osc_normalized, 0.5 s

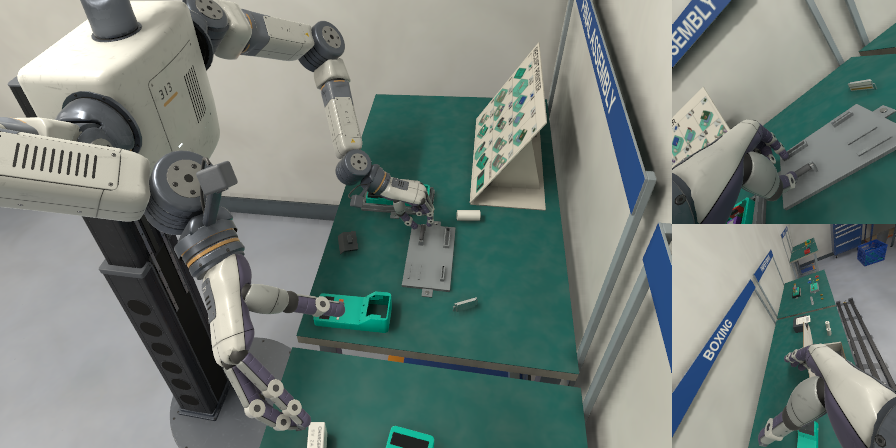R 491 -462 503, 83 4 -56, -11 -97 -23, 96, tips 15 -12 123, 21 106 124, 4 106 125, -13 107 122, -28 104 102. L 526 232 55, 34 0 -94, -94 -1 -34, 11, tips 15 -29 124, 15 -65 126, 6 -44 74, -10 -40 66, -22 -39 60. Camera 618 -739 961, -23 70 -68, 97 22 -9

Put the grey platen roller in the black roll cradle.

[0.000, 0.000, 0.000, 0.000, 0.000, 0.000, -1.00, 0.000, 0.000, 0.000, 0.000, 0.000, 0.000, 0.000, 0.000, 0.000, 0.000, 0.000, 0.000, 0.000, 0.000, 0.000, 0.000, 0.007, -0.082, 0.000, 0.000, -0.014, 0.78, 0.000, 0.000, 0.000, 0.000, 0.000, 0.000, 0.000, 0.000, 0.000, 0.000, 0.000, 0.000, 0.000, 0.000, 0.000]
